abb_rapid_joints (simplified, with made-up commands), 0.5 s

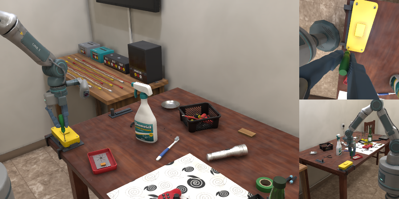R joints 32 23 119 -6 42 118, 398 -247 121, -10 -2 -99, 57 -82 -4, 17. Torso joints 108. Base. Camera -763 -755 780, 90 11 -42, 9 -99 -5
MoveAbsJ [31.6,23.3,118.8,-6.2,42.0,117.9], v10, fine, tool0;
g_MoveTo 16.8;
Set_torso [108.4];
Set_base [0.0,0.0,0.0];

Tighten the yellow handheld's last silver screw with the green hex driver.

MoveAbsJ [31.5,21.6,118.2,-5.8,44.1,115.3], v40, fine, tool0;
g_MoveTo 0.0;
Set_base [0.0,0.1,0.0];
